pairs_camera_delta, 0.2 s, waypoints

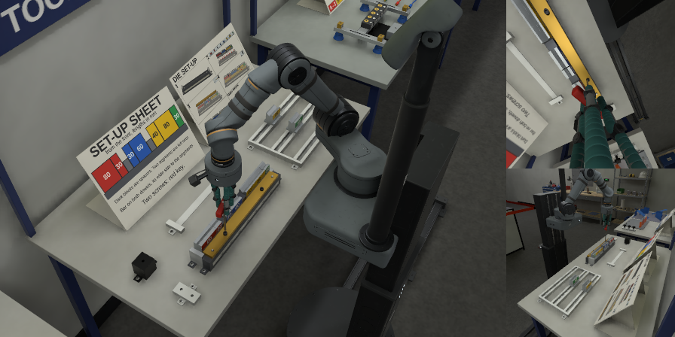R -81 109 1593, 0 68 74, 95 23 -21, 27. Base. Camera 2295, 0 -68 -73

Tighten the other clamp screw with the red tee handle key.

position x=-1 y=-1 z=+1 rotation rx=+0.1 ry=-19.4 rz=-20.9 grip=-10 | base forward=+0 left=+0 turn_left=+0.0
